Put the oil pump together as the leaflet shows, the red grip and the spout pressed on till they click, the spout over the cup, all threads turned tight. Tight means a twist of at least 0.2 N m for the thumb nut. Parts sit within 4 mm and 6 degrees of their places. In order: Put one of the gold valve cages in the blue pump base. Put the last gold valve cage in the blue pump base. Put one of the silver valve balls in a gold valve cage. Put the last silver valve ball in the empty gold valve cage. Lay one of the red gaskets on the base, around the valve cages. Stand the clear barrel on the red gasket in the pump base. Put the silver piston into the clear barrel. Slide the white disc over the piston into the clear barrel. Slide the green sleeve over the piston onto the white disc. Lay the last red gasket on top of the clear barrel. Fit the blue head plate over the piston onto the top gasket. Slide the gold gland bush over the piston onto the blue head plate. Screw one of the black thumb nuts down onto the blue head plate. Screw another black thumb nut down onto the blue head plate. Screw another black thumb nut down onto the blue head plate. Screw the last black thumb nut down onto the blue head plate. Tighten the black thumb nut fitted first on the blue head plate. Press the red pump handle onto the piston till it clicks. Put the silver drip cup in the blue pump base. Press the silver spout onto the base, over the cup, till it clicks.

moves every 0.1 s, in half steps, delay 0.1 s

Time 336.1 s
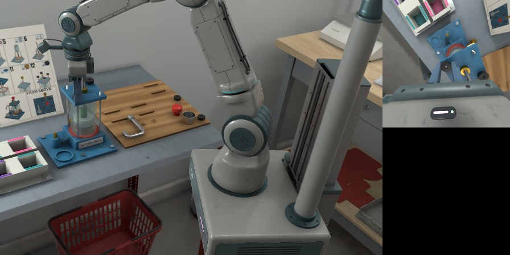C533 R438678546501600500489500599025e509577518

R499500501500622500500
R500500503500624500500
R500500503500624500500
R500500503500624500500
R501500504500624500500
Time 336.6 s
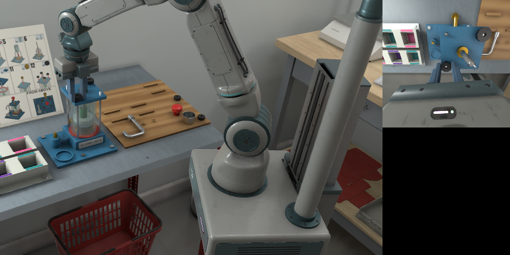C533 R438678546501600500582499558025e507577512

R501500504500620500500
R501500504500606500500e494504486
R501500504501590499500
R501500504501578499500
R501500504500572500500
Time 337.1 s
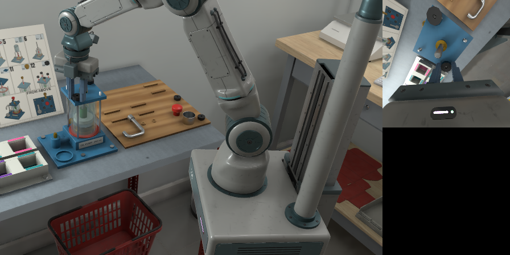C533 R437678546500600500594500467025e505578508

R501500504500570500500
R501500504500572500500
R504498504501572499500
R504498504500566500500
R504498504500544500500
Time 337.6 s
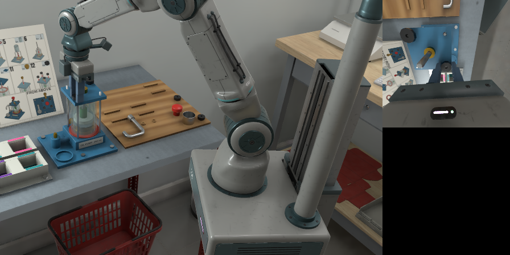C533 R437678546500600501559500419025e504579504

hold
hold
R501498501
hold
R501498501500502497510
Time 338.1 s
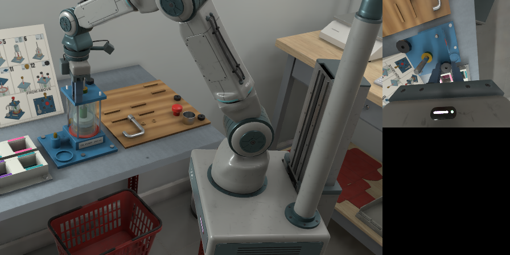C533 R437678546500600500542501409025e503579503

R501498501500502497508
R501500501
hold
R500492500
R500476500
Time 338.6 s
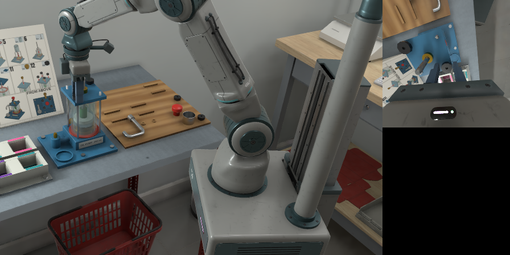C533 R438678547501600500541500409033e503579503

R500446500
R500414500
R504400504501496501500
R510408513500488500500
R524440529500476500500
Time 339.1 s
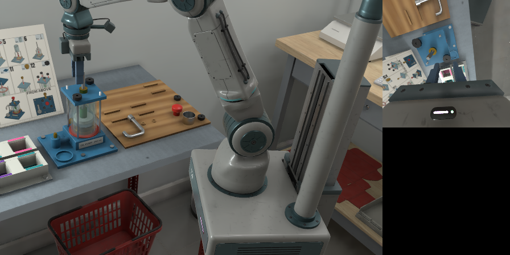C533 R438660547500600501543501410033e509576502

R540482550500462500500
R554516564500450500504
R559538571500444500500
R560546573500442500500
R560550573500442500500
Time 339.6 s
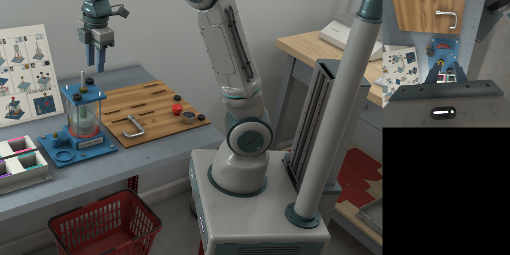C533 R450660561500600501573500432037e515573508

R560548573500442500500
R560548573501442499500
R560548573501442499500
R559548571500442500500
R559548571500442500500
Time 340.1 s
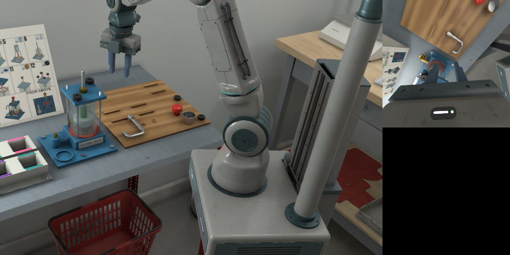C533 R465672579501600500597499476037e515574517

R559548571500442500500
R560548573500442500500
R560548573500442500500
R560546573503442500500
R559546571503442500500
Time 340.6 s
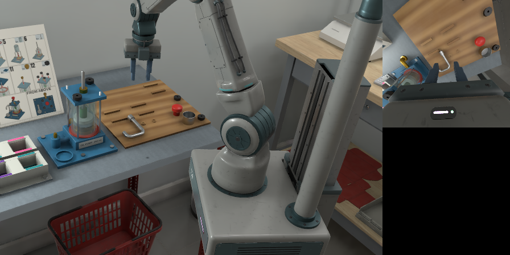C533 R480685597501600500597500526037e514578530

R560548570501442499500
R560548573500442500500
R560548573500442500500
R560548573500442500500
R559548571500442500500
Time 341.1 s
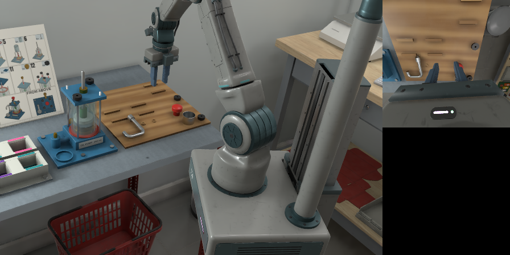C533 R493695613501600500576500565037e517584547

R559548571500442500500
R557548567501446501500
R550546560503454500500
R537542545503468500500
R522532529500482500500
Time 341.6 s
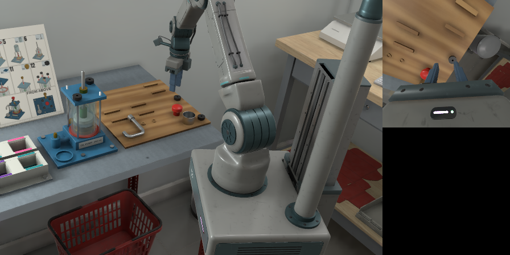C533 R509709632501600500535500594037e523593564

R511522514500492500500
hold
hold
R500498500
hold
hold
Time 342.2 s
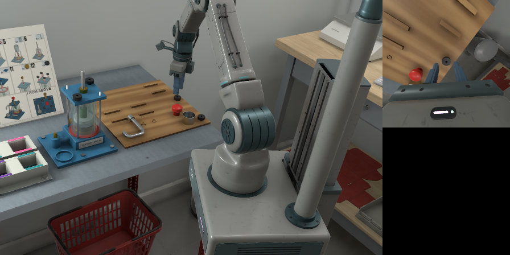C533 R511713634501600500530500596037e525597568

hold
R501508499
R503518500
R501530501
R500532500
R500528500
